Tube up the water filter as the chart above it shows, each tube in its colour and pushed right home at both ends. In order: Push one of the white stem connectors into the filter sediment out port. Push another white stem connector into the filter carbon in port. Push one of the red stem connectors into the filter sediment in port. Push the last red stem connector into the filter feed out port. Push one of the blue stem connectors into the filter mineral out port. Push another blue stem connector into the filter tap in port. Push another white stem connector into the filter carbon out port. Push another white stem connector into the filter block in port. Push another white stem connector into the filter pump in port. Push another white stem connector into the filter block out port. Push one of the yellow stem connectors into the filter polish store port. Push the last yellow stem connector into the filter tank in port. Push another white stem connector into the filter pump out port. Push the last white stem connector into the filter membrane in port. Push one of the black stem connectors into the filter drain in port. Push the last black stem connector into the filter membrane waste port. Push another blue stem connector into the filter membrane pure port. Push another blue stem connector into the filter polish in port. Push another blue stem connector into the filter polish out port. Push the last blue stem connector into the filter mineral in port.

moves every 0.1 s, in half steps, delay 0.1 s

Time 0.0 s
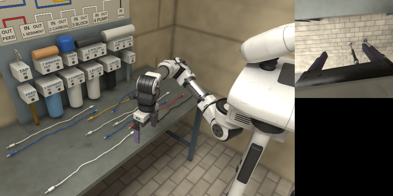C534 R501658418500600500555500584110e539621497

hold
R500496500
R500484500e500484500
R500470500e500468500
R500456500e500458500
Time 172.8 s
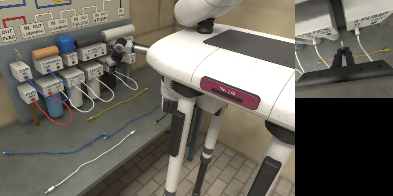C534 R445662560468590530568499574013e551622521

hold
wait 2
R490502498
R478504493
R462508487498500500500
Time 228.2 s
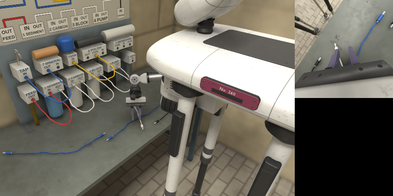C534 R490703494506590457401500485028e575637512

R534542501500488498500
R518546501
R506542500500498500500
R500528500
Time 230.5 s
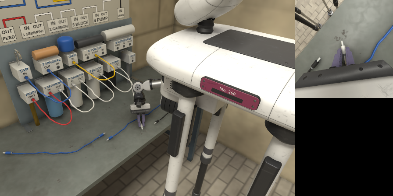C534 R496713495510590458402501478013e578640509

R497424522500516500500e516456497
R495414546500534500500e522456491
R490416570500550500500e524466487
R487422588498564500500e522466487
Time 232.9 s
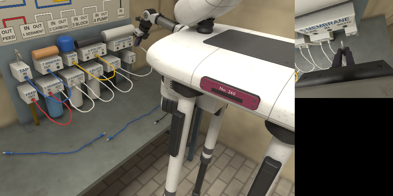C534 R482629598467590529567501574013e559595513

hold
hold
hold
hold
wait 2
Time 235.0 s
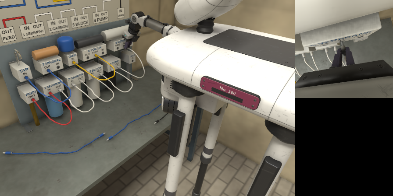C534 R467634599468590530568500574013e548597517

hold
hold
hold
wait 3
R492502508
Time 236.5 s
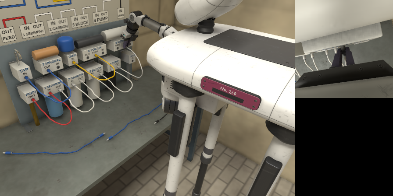C534 R465633601468590530568500574013e544597518

Re506494496
hold
hold
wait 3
R500502500500500502515
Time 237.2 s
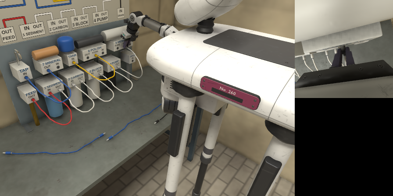C534 R465634601468590531568499574013e544597517

hold
hold
hold
hold
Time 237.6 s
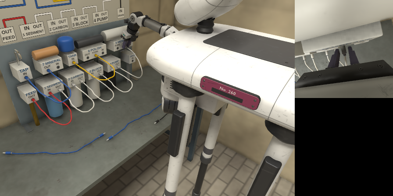C534 R465634601467589530568500574028e545597517

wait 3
R504490496
R512480490
R529466483
R549456480500502500500e544492487
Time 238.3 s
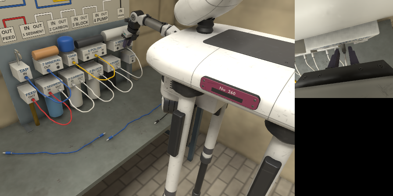C534 R466631599467589531568500574028e546596517

R582456487500506500500e563496484
R610468497500508500500e575496476
R626478504498510500500e577492468
R628484508498512500500e571494468
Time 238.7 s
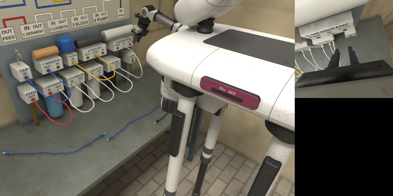C534 R485623598468589532571500570028e559594513

R630486510500512498500e565498468
R630486510500510498500e559500468
R630484508500512500500e555498468
R630484508498512500500e547498469
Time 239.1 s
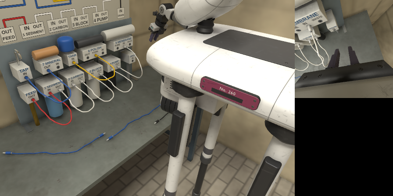C534 R516619600472589535577500563028e576593504

R630486510498512500500e539500473
R630486510500512500500
R630486508500512500500
R630490508500514498500
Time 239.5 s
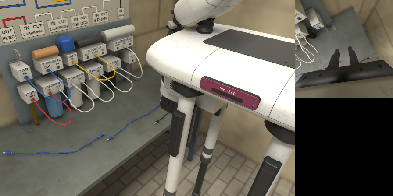C534 R544616602475589537583500556028e584594499

R630500508500518498500e523500483
R628512508500522500500e525502479
R624532506500530500500
R614554504500536498500
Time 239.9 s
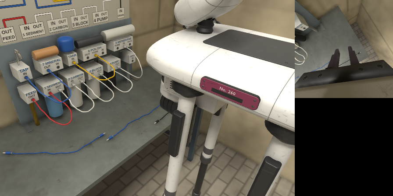C534 R568617604480590540589500545028e588595496

R598580499498544498500
R580598494498550500500e541528469
R556614492500552500500e539526469
R538622491500552498500e531528477
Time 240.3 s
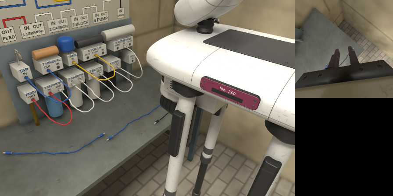C534 R589638603496590543600500508028e598602489

R524628491498554500500e518528489
R516628489498554500500
R514630488500552500500
R512628488500552500500e500540514
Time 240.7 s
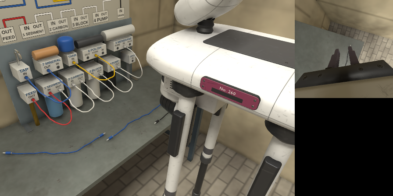C534 R592662601511590541597500475028e601607487

R510626490498548500500e491540520
R508620490498542500500e487540524
R506612492500530500500
R504600496500520500500
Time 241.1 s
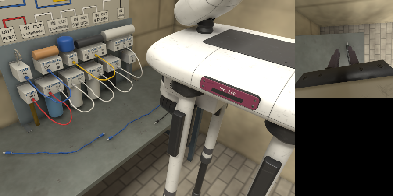C534 R595689599524591535583499445028e600615491

R502574498500510500500
R502544500
R500518500
hold
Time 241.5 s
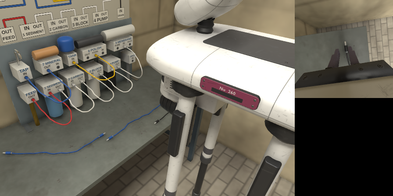C534 R595703599526591533580500440028e598625494

hold
hold
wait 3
R504508498500502500500
R506518498502506500500e498502502
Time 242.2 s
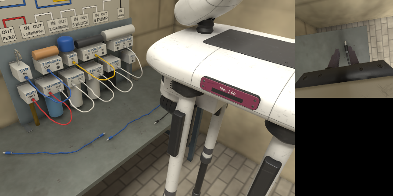C534 R595703599526591533579500439028e598625494

R508534498502508500500
R508544498502506500500
R506546498
R504538500
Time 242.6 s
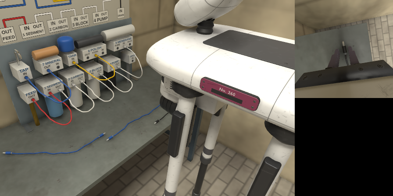C534 R597710598527590533577500436028e598628494

R500524500
R500514498
hold
hold
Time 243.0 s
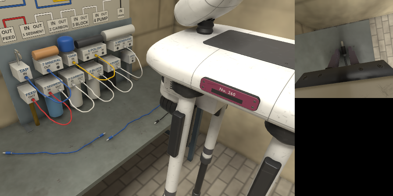C534 R597714598528590534577500436028e597631495

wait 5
R500506500498500500473
hold
hold
hold
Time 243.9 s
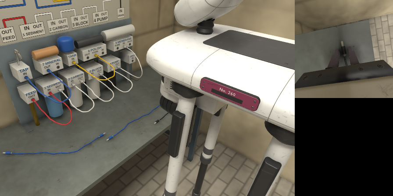C534 R597714598528590533577500436027e597631495

hold
R502506498
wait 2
R502494498
R498476498500500500500e504480496
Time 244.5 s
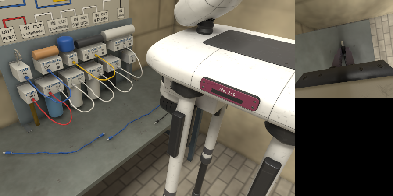C534 R597714598528590533577500436012e597631495

R486444504500492500500e508462492
R468422505500482500500e506452494
R436422510500466500500e504454494
R404434513500450500500e502466494
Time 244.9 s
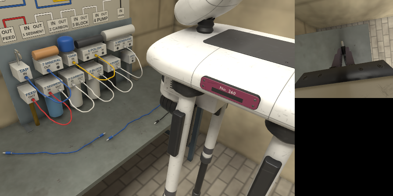C534 R592702599525590536582500443012e598622493

R385444514500440500500e496474502
R379452514500438500500e490482510
R377454516500436502500e486488514
R377454516500436502500e481496519
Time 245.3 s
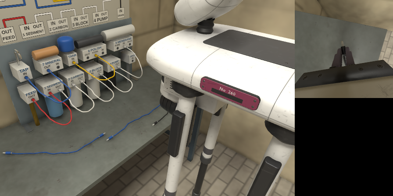C534 R571692601510590542597499477012e597618494

R379454514500438500500e477498521
R377452514502440500500e469494529
R380448512502442500500e465496531
R382444510500444502500e459498535
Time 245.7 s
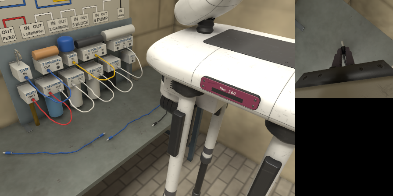C534 R545682604490590543597500523012e592617499

R384442508500448502500e451498540
R386440508500454500500e445488538
R388442511500460500500e437488540
R391448517500466500500e429490540
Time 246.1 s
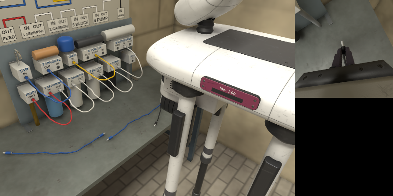C534 R520669606474590536582500558012e582616507

R399466527500474500500e419496541
R411482537502482500500
R437496534
R463504525500498500500
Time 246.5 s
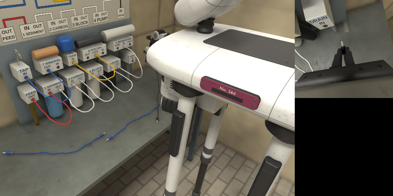C534 R499661611468590530568500573012e565615516

R486504514
hold
hold
hold
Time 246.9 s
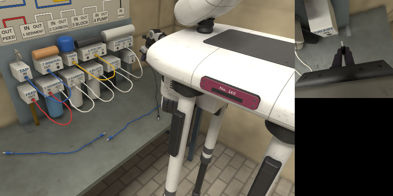C534 R494662615467590530568500574012e558616519

hold
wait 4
R490502498
R478504493
R462508489
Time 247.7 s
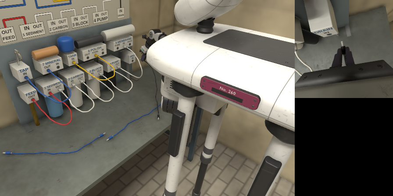C534 R494662614467590530568500573012e558616519

R452510485502498500500
R458508487e488494504
R470506491
R482504501
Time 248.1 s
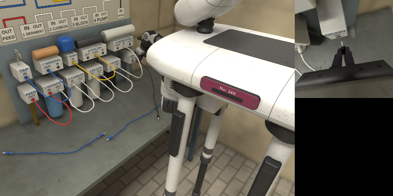C534 R485664612467589530567500574012e556616519

R486508508
R488508512
R488508512
R488504512
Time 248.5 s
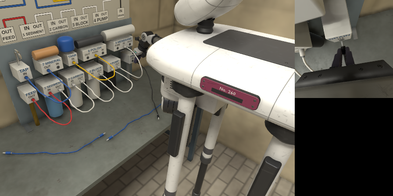C534 R481666613467589530567500574012e551617521

R488502512
R492500508
hold
hold
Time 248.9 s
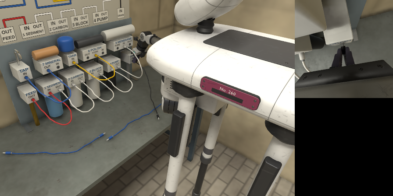C534 R479666615467590530567500574012e548618521

hold
hold
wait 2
R492500508
R486500514
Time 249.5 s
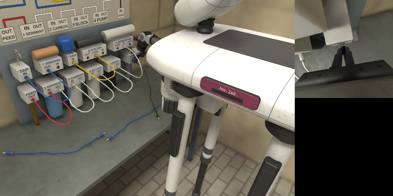C534 R479666615467590530567500574012e548618521

R482500515
R479500517
hold
hold
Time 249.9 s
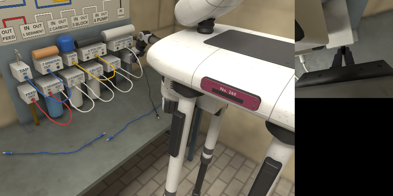C534 R478666616469591528567500574012e543618522

R492500508
R498500502
hold
hold
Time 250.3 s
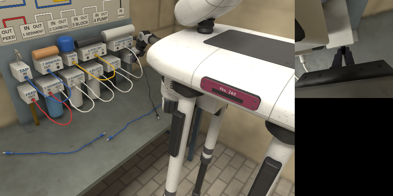C534 R478666616468590529567500574012e545618522

hold
R496500502
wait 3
R498500502500500502516
hold
hold
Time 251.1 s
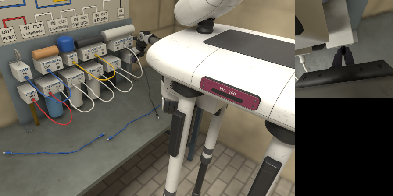C534 R478666616467590530567500574013e545618522

hold
hold
hold
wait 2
R504492496
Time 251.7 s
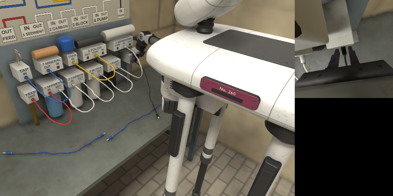C534 R478666616467589530567500574028e545619522

R510482488
R527470475500494500500e544478489
R543468461500484500500e567480482
R564492444500460500500e587500475
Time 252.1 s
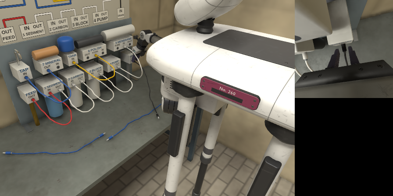C534 R480663613466589529566500575028e550616521

R576526428500438500500
R583550421500424500500
R581554418498420500500e571550470
R571552414498418498500e555542474
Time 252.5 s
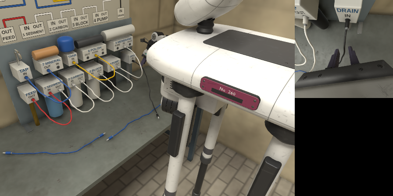C534 R498667598457590512526499597028e573623513

R561546408498418498500e543536477
R551540404500418500500e541530475
R543536397498418500500e535526477
R533530393498418500500e529520481
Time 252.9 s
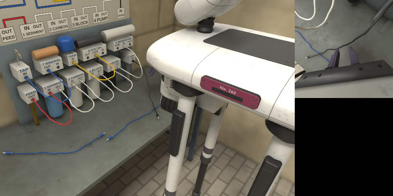C534 R509675581458590490475499597028e580629509

R525524389500418500500e529516479
R520520387500418498500e525512481
R516518384500418498500e523510481
R512518382498418500500e521508483
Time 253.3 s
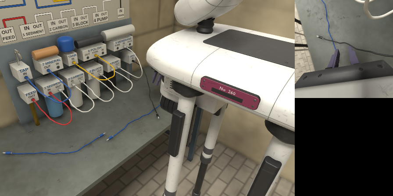C534 R515680558471590469425499567028e587632504

R510516382498418500500e520482485
R510520382500420498500e520472485
R508526386500424498500e512464490
R507546406498436500500e508472494
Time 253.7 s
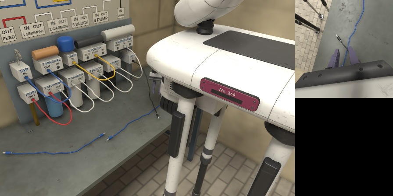C534 R518685531497591458400500508028e592628500

R506566434498454500500
R503560464498474500500
R498542486
R498520498
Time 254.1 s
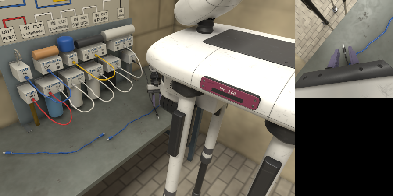C534 R519697519509590458402500479028e592630500

R500506500
hold
hold
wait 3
R502512502502500500500e500498500
